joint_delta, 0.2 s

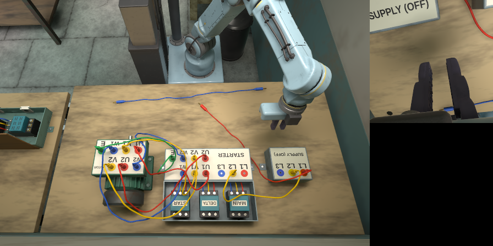R joints 47 21 -23 81 -19 79 -1, 285 -491 138, -1 -23 -97, -100 0 1, 17. Torso joints 292. Base. Camera 13 -753 779, -3 40 -92, 100 -1 -4

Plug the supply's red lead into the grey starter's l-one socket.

R542490515513495582379500 B500500500
